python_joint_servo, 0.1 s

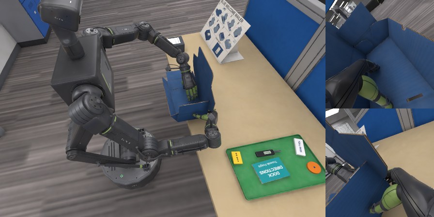R joints 32 17 -5 64 82 -81 1, 528 -122 854, -39 83 -40, 92 37 -12, 82, tips 12 1 126, 21 98 126, 4 97 125, -12 95 122, -27 93 108. L joints 73 33 -98 79 110 -41 -58, 505 71 795, 7 -2 -100, -6 100 -2, 96, tips 17 10 124, 21 -102 126, 5 -101 124, -13 -104 122, -28 -101 104. Torso joints 413. Base. Camera 271 -638 1664, 5 58 -81, 98 -19 -7
right.servo_j([0.553, 0.289, -0.088, 1.117, 1.436, -1.409, 0.023])
right.gripper.move(0.082)
right.move_thumb(0.012, 0.001, 0.126)
right.move_index(0.021, 0.098, 0.126)
right.move_middle(0.004, 0.097, 0.125)
right.move_ring(-0.012, 0.095, 0.122)
right.move_little(-0.027, 0.093, 0.108)
left.servo_j([1.271, 0.572, -1.704, 1.370, 1.914, -0.720, -1.007])
left.gripper.move(0.096)
left.move_thumb(0.017, 0.010, 0.124)
left.move_index(0.021, -0.102, 0.126)
left.move_middle(0.005, -0.101, 0.124)
left.move_ring(-0.013, -0.104, 0.122)
left.move_little(-0.028, -0.101, 0.104)
torso.move(0.413)
base.move(0.000, 0.000, 0.000)

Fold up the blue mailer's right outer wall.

right.servo_j([0.640, 0.286, -0.122, 0.999, 1.439, -1.488, 0.121])
right.gripper.move(0.084)
right.move_thumb(0.015, -0.002, 0.126)
right.move_index(0.021, 0.097, 0.126)
right.move_little(-0.028, 0.094, 0.108)
left.servo_j([1.247, 0.563, -1.711, 1.341, 1.914, -0.720, -1.031])
left.move_thumb(0.015, 0.008, 0.124)
left.move_middle(0.004, -0.102, 0.126)
left.move_little(-0.028, -0.103, 0.104)
